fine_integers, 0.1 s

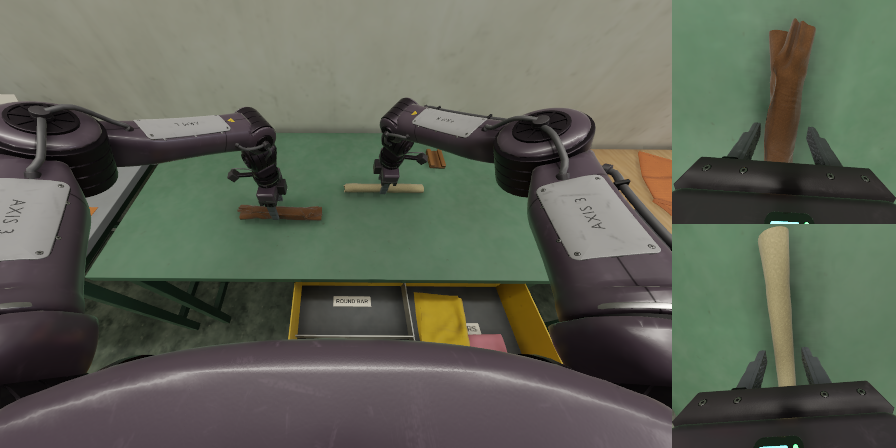R 676 -163 920, 18 0 -98, -98 1 -18, 49. L 576 189 920, 0 1 -100, 100 -3 0, 66. Base. Head 0 56. Camera 129 0 1492, 55 0 -83, 0 -100 0
67636,-16277,91968,-21158,21320,-1889,4918,57553,18859,92000,-22508,-21899,-101,6573,0,0,0,-16,9785

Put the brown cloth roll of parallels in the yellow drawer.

67823,-16175,90866,-21236,21364,-1857,4768,57540,18893,90833,-22559,-21848,-88,6573,-7,-2,-1,-16,9782
